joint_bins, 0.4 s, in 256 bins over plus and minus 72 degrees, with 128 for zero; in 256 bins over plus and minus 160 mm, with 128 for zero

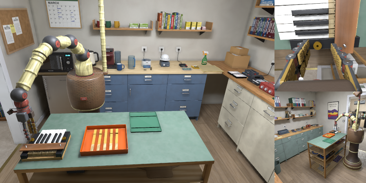R joints 19 50 24 56 1 51 -108, 741 -236 112, -1 1 -100, 100 -1 -1, 53. Torso joints 403. Base. Camera 1715 333 853, -90 10 -42, 10 99 2

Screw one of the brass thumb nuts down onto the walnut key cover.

129 127 129 129 128 126 127 66 128 128 128 128
